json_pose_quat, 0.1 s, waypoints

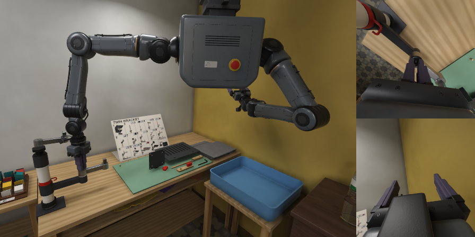R 376 -237 1287, 92 8 39, 6 -100 6, 94. L -18 632 919, 0 -1 -100, 93 -36 0, 12. Base. Camera -833 189 1394, 96 -3 -26, -3 -100 2
{"right": {"position": [0.376, -0.237, 1.287], "rotation": [0.008, -0.551, -0.041, -0.834], "gripper": 0.094}, "left": {"position": [-0.018, 0.632, 0.919], "rotation": [0.001, 0.825, 0.566, -0.003], "gripper": 0.012}, "base": [0.000, 0.000, 0.000]}

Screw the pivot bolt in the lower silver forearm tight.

{"right": {"rotation": [0.009, -0.555, -0.041, -0.831]}, "left": {"rotation": [0.001, 0.960, 0.279, -0.003], "gripper": 0.000}}
